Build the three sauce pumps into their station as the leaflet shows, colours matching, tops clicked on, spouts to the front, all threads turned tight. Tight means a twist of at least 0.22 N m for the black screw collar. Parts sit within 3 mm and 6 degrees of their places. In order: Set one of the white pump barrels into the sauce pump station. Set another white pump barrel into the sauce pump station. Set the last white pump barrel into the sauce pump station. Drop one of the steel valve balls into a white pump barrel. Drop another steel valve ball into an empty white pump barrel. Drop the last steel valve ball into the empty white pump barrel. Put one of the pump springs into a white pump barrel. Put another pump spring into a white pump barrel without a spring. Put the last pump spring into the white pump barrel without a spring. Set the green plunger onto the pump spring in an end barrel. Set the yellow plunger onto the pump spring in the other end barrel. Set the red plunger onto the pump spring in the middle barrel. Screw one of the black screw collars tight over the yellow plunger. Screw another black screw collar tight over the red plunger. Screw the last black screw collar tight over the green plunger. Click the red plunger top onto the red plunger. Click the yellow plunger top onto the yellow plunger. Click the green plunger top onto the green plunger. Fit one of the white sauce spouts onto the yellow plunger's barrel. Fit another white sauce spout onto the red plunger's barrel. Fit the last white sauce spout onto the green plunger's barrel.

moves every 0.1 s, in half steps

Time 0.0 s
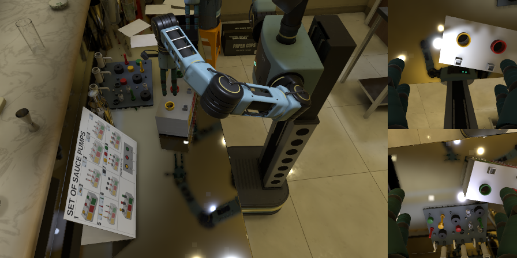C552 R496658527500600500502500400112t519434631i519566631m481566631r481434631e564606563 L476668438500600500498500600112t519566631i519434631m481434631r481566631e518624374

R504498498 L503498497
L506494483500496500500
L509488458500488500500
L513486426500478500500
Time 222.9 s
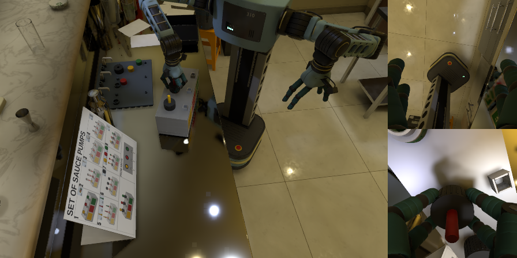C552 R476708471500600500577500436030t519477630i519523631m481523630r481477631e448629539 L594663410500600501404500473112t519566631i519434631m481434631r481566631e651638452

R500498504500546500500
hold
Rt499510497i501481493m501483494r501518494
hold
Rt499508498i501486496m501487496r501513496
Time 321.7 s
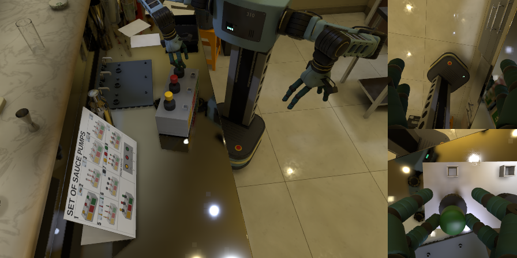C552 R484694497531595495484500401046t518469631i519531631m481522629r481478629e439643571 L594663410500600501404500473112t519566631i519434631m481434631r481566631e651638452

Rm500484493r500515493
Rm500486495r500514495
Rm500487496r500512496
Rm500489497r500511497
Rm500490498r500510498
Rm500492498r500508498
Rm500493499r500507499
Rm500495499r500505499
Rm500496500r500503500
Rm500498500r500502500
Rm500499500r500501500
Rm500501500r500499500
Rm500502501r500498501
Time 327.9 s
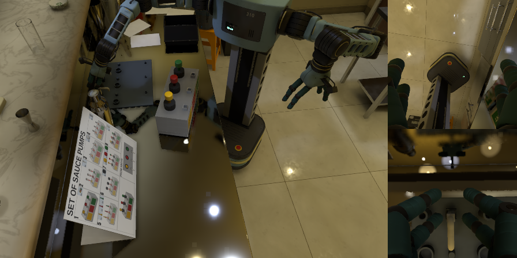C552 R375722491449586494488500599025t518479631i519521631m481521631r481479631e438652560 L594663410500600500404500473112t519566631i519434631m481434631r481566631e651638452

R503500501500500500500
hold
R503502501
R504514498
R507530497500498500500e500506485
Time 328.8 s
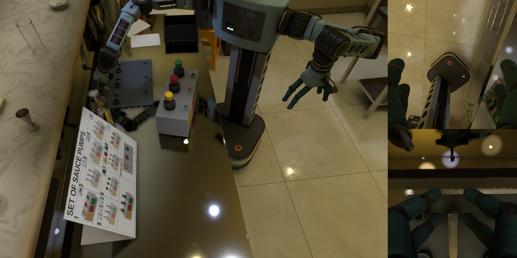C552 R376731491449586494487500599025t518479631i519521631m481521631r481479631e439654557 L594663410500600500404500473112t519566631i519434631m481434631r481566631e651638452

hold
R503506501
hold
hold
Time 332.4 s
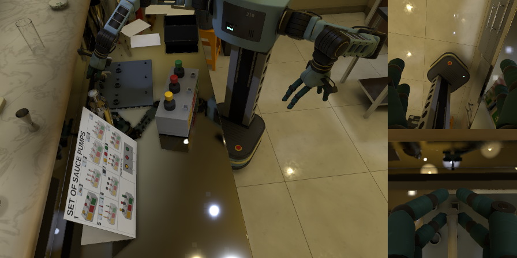C552 R379706489449586493487500599008t518488631i519512631m481513632r481487631e438647563 L594663410500600500404500473112t519566631i519434631m481434631r481566631e651638452

R558384479501506497500m500494497r500507498e506456493
R571392473501506497500
R583400471501506497500
R590410468502508495500
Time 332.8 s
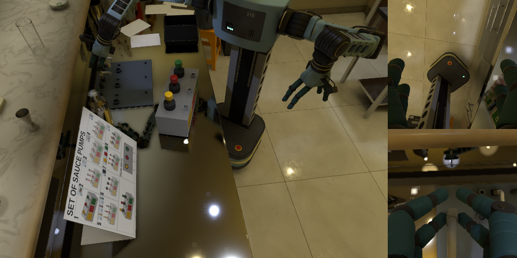C552 R391687485450586495491501600008t518488631i519512631m481513631r481487631e439640562 L594663410500600501404500473112t519566631i519434631m481434631r481566631e651638452

R600420464502508495500m500493498r500507497
R605430462502508495500
R613442459502508495500
R615450460502510495500r500507497
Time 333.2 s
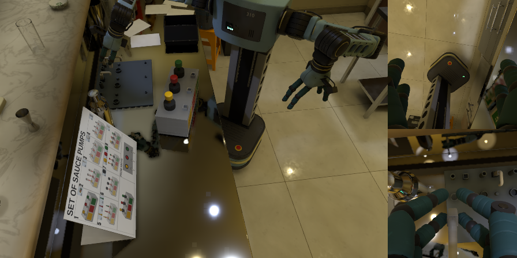C552 R408675478452588498495500600008t518488631i519512631m481513631r481487631e441634556 L594663410500600500404500473112t519566631i519434631m481434631r481566631e651638452

R619460458501510493500m500492497e522466442
R621468458500510494500r500508497e526466436
R623476457500510494500
R625486456500510496500m500491497
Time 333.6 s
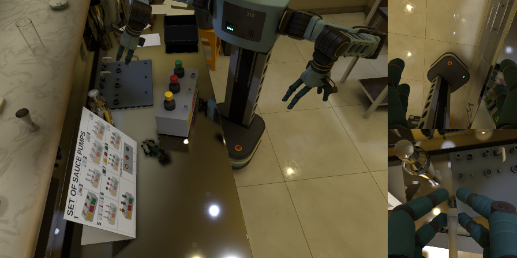C552 R429669471454589500501500600008t518488631i519512631m481513631r481487631e445629546 L594663410500600500404500473112t519566631i519434631m481434631r481566631e651638452

R625494456501510493500
R626502455501510493500
R625510456500508494500e547480425
R623518457500508494500m500491497e555476428
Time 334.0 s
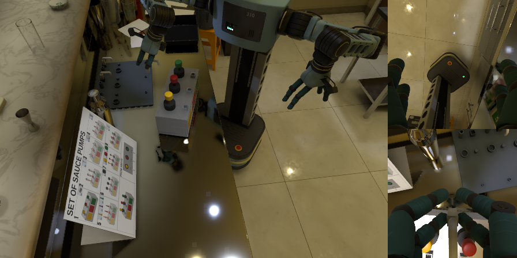C552 R451668463457590503507499600008t518488631i519512631m481513631r481487631e452626534 L594663410500600500404500473112t519566631i519434631m481434631r481566631e651638452

R619528458500510494500r500509497e556484430
R617540459500510494500m500490497e555500428
R612554461500508494500
R604566464498508494500
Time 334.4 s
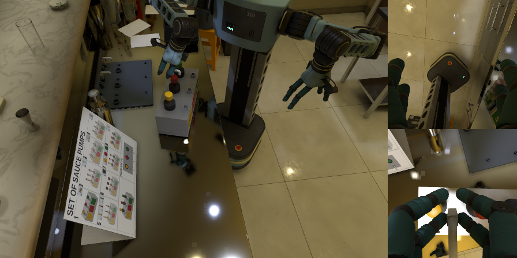C552 R472675455460591506513499599008t518488631i519512631m481513632r481487631e461624522 L594663410500600500404500473112t519566631i519434631m481434631r481566631e651638452

R589582470498506494500m500490496
R572592475498506496500
R548588485r500510497
R526572494
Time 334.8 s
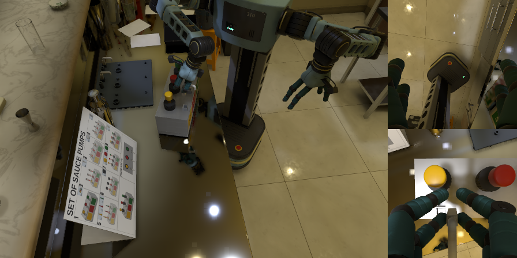C552 R485690450462592507516499599008t518488631i519512631m481512632r481487631e468631512 L594663410500600500404500473112t519566631i519434631m481434631r481566631e651638452

R509546501
Rr500511496
R500506504499500498500
Rm500490495
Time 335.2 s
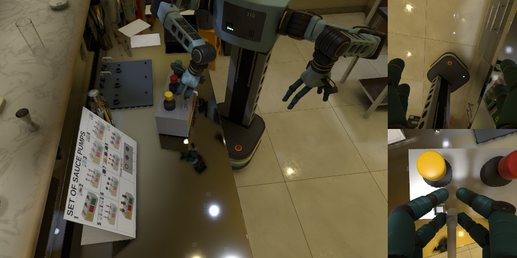C552 R486696450462592507517499599008t518488631i519512631m481512632r481487632e468633511 L594663410500600500404500473112t519566631i519434631m481434631r481566631e651638452

R501498502
Rr500511495
hold
Rr500512495
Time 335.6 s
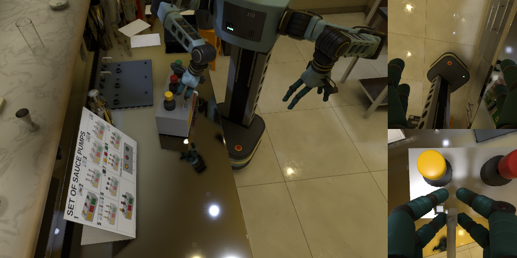C552 R487696449463592507517499599008t518488631i519512631m481513631r481487631e468633511 L594663410500600501404500473112t519566631i519434631m481434631r481566631e651638452

hold
Rm500489496
R498500494497500499500
R494504481494498500500
R493508473492498501500
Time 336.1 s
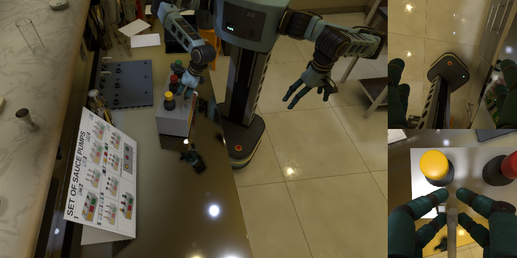C552 R486696448463593506516500599008t518488631i519512631m481513631r481487631e469634511 L594663410500600500404500473112t519566631i519434631m481434631r481566631e651638452

R493512473492496501500
R494510481m500488496r500512495
hold
hold
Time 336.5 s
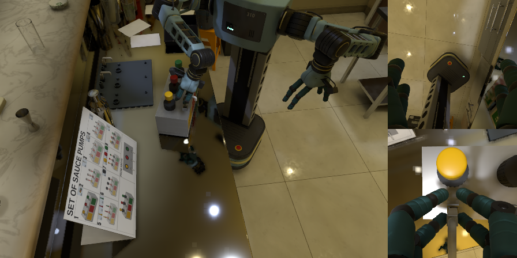C552 R485698443462593502515504599008t518488631i519512631m481513631r481487631e470635509 L594663410500600501404500473112t519566631i519434631m481434631r481566631e651638452

hold
hold
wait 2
R498500505
Rm500487495r500513494
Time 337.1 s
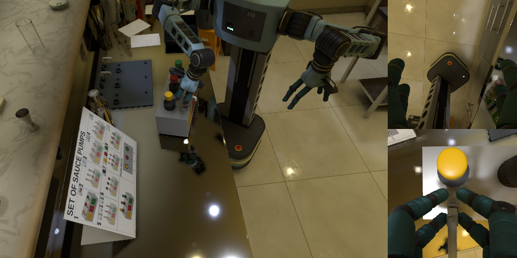C552 R485698444462593502515504599008t518488631i519512631m481513631r481487631e470635509 L594663410500600501404500473112t519566631i519434631m481434631r481566631e651638452

hold
R499498503
hold
hold
hold
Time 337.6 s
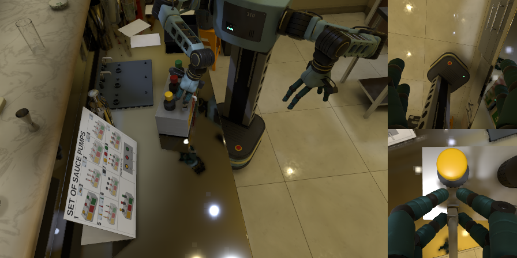C552 R485698444462593502515504599008t518488631i519512631m481513631r481488631e470635509 L594663410500600501404500473112t519566631i519434631m481434631r481566631e651638452

R501500502504502498500
R501498502508502499500m500486494
R501498502508502499500
hold
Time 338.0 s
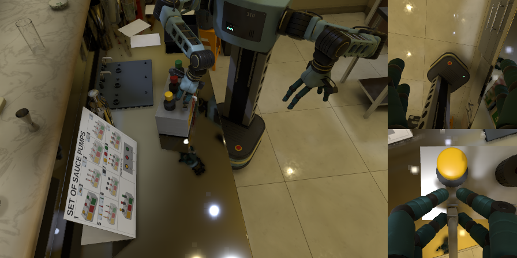C552 R485698443463593506516500599008t518488631i519512631m481513631r481488631e471636508 L594663410500600501404500473112t519566631i519434631m481434631r481566631e651638452

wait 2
R499500503
R499502503
R501506502
R502508504
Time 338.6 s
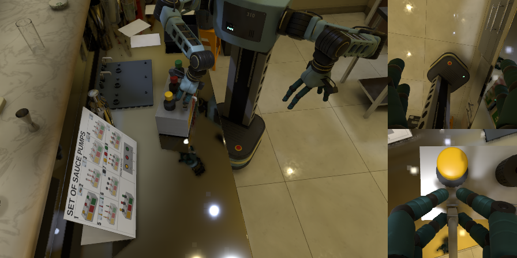C552 R485698443463593506516499599008t518488631i519512631m481513631r481488631e471636508 L594663410500600501404500473112t519566631i519434631m481434631r481566631e651638452

R500510504r500513495
R499510503
R499506503499500498500m500485493
R499502503r500514494
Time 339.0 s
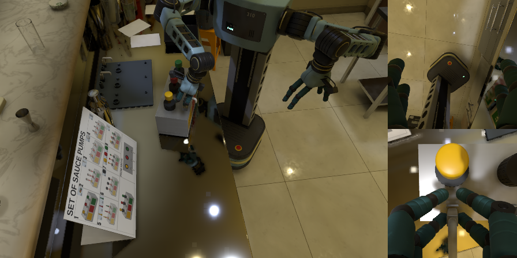C552 R486700443463593506516499599008t518488631i519512631m481512631r481487631e471637508 L594663410500600501404500473112t519566631i519434631m481434631r481566631e651638452

hold
R499500503500500500500
hold
hold
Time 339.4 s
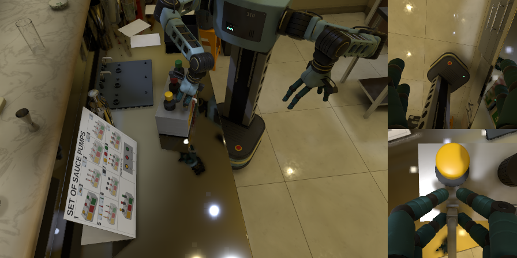C552 R485700443463593507516499599008t518488631i519512631m481512631r481487631e471637508 L594663410500600501404500473112t519566631i519434631m481434631r481566631e651638452

R500506504
R500514504
R500516504r500515494
R499514503
